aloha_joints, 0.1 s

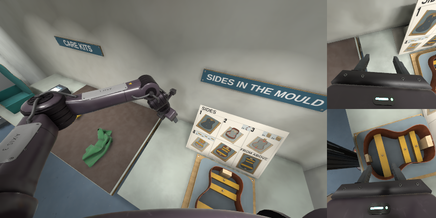R joints 128 62 110 143 51 -4 -153, 90 -291 960, 27 34 -90, 78 -62 -1, 58. L joints 83 19 -89 88 -64 -16 -73, 547 -56 1052, 30 -32 -90, -73 -68 0, 70. Torso joints 853. Base. Camera 135 -4 1563, 68 -2 -73, -3 -100 0
[1.448, 0.332, -1.551, 1.544, -1.112, -0.276, -1.267, 0.63, 2.229, 1.087, 1.928, 2.491, 0.886, -0.068, -2.675, 0.53, 0.853, 0.000, 0.000, 0.000]

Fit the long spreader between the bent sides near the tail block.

[1.448, 0.332, -1.551, 1.543, -1.112, -0.276, -1.267, 0.63, 2.187, 1.122, 1.746, 2.445, 1.082, 0.050, -2.664, 0.82, 0.853, 0.000, 0.000, 0.000]
